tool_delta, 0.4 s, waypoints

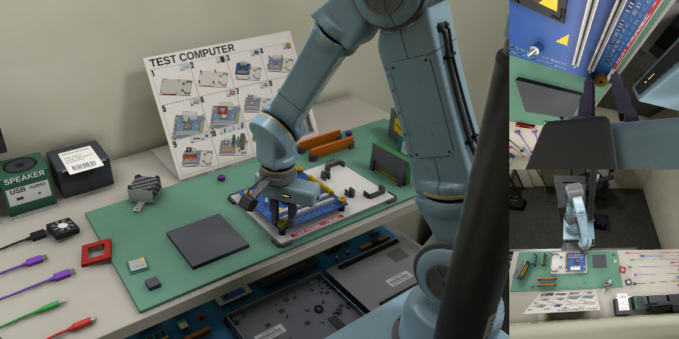R 33 572 798, 0 100 0, 91 0 -41, 23. Base. Camera 625, -1 50 86, 100 2 0

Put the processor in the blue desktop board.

R499498489500500499500
